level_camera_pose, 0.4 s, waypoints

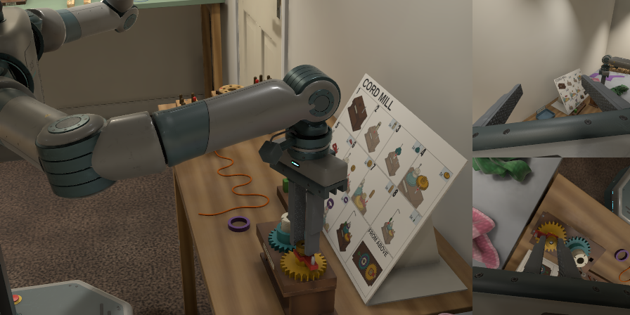R 97 592 842, -1 100 0, -58 0 81, 25. L -143 257 1592, 81 7 -58, -57 -12 -81, 128. Base. Camera 727, -1 46 89, 100 2 0
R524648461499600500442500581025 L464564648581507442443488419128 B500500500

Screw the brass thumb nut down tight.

R524648461499600500427500568040
